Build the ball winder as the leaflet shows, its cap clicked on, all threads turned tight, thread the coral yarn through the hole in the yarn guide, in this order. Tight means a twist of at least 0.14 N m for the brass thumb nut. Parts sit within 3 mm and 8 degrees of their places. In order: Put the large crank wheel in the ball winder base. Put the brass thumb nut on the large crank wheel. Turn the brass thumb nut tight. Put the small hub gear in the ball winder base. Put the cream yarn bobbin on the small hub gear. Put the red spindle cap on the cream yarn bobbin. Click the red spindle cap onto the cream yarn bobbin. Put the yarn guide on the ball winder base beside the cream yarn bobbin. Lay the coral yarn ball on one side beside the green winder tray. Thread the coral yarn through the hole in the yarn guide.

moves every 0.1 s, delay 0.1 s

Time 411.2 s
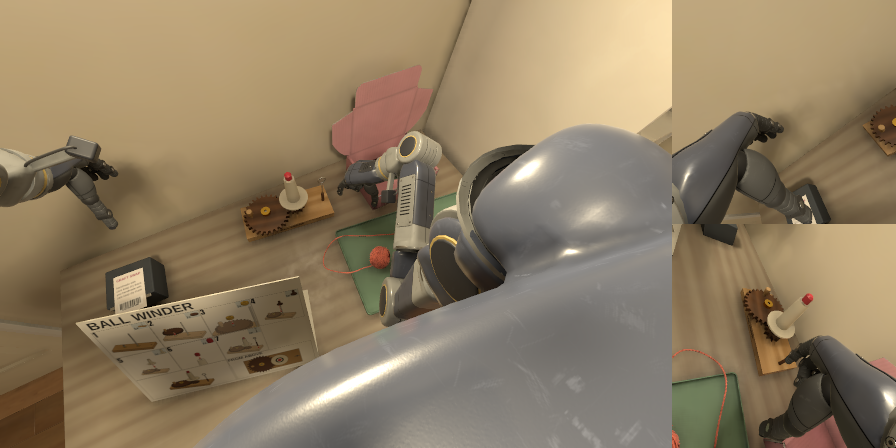C562 R514658351500600500407500537057t515497624i515596626m506543574r490540566l479539560e533633274 L397605316499600500539501408096t515512623i521394624m504394625r487393622l472396602e374553219 E467562

hold
hold
B500499496
B500495487
B501489474
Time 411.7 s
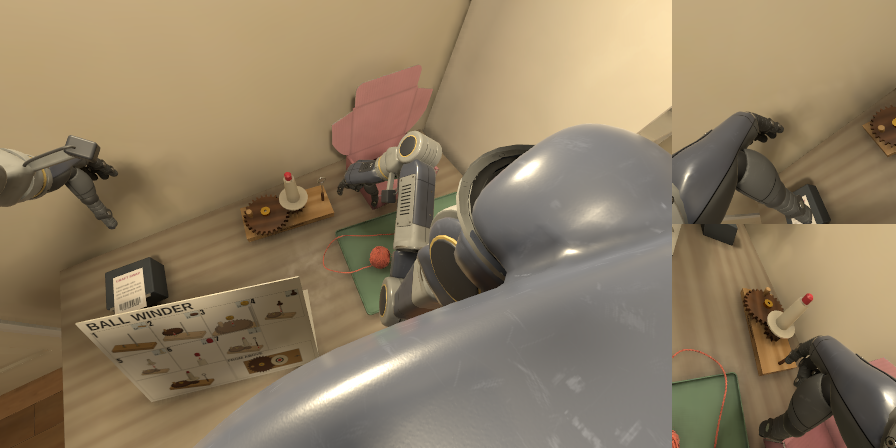C562 R514658351500600500407500537057t515497624i515596626m506543574r490540566l479539560e533633274 L397605316500600501539501408096t515512623i521394624m504394625r487393622l472396602e375553219 E467562

L503499501499500500500 B501484462
B501480451
B500476441
B500473434
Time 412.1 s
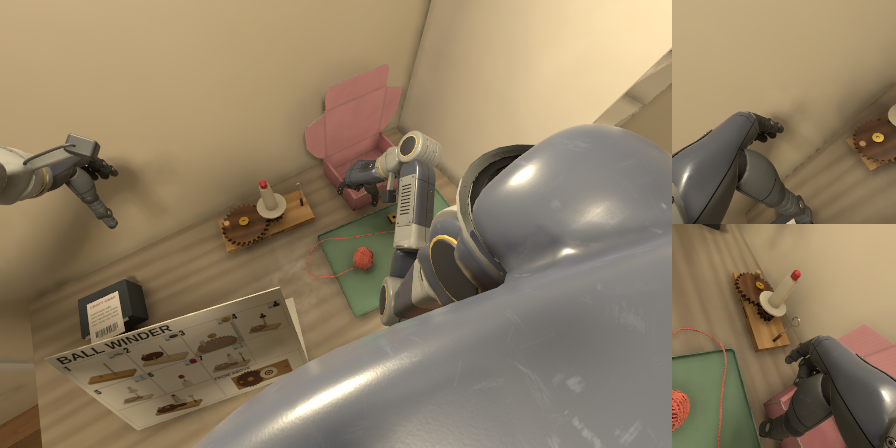C562 R515658351500600500407500537057t515497624i515596626m506543574r490540566l479539560e534633275 L397605316500600500539500408096t515512623i521394624m504394625r487393622l472396602e376553220 E467562

B500471429
B500470427
B500470427
B500471429
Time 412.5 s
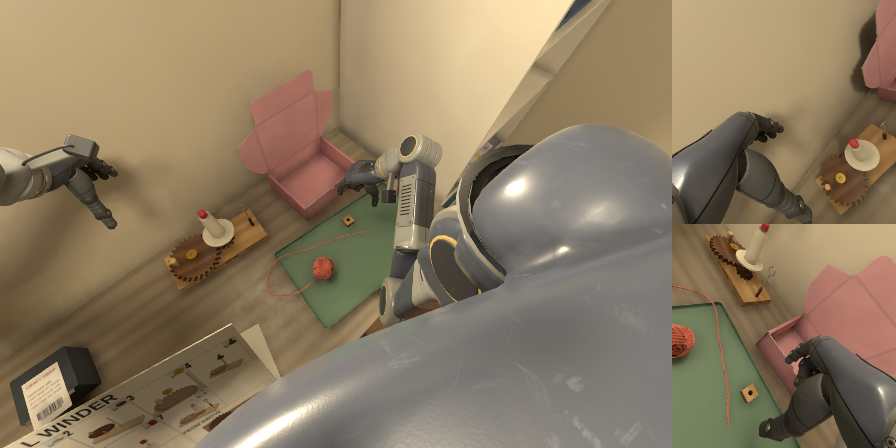C562 R514658351500600500407500537057t515497624i515596626m506543574r490540566l479539560e533633274 L397605316500600500539500408096t515512623i521394624m504394625r487393622l472396602e375553219 E467562

B500473433
B501476440
B501480448
B500484459
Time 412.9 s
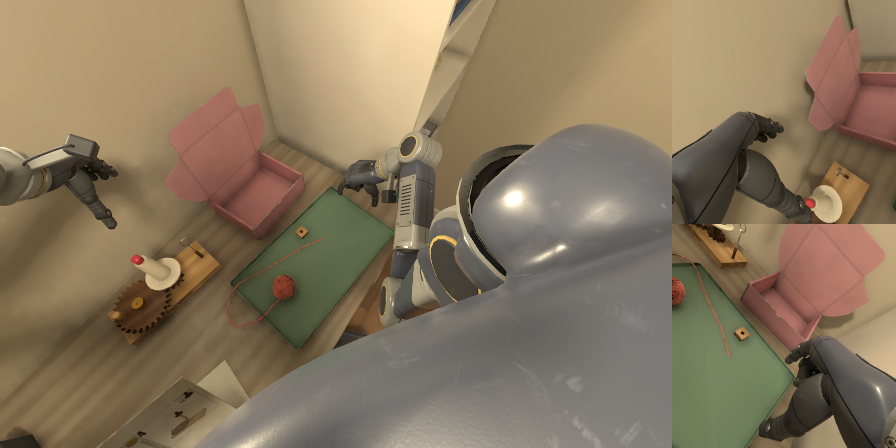C563 R514658351500600500407500537057t515497624i515596626m506543574r490540566l479539560e533633273 L397604316500600500539500408096t515512623i521394624m504394625r487393622l472396602e374553218 E467562

B500488471
B501493483
hold
hold
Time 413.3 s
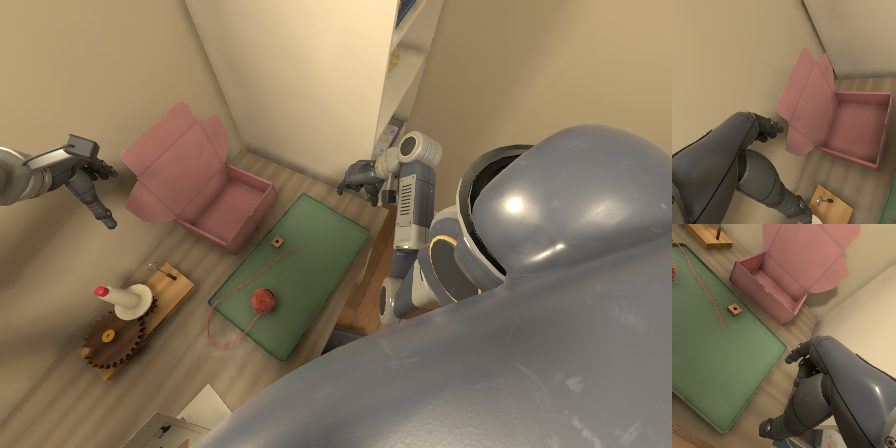C562 R514658351500600500407500537057t515497624i515596626m506543574r490540566l479539560e532633274 L396604316500600500539500408096t515512623i521394624m504394625r487393622l472396602e374553219 E467562

R498499498
hold
hold
hold
